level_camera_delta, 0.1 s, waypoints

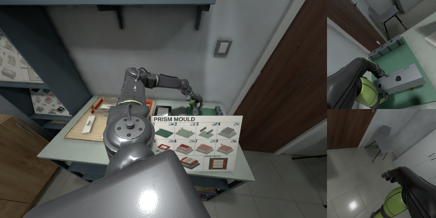R 436 219 -304, 0 100 0, 91 0 42, 96, tips 15 -12 123, 21 106 124, 4 106 125, -13 107 122, -28 104 102. L 226 532 571, 5 100 1, -100 5 -6, 25, tips 10 -26 124, 25 -64 125, 11 -67 126, -10 -43 56, -22 -42 51. Base. Head 66 43. Camera 1430, 0 69 73, 100 0 0

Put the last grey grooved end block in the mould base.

R499500499500501500500t500500500 L500502500501500500486t508457479i495521491m495523488r500500499l501500500 B500500500
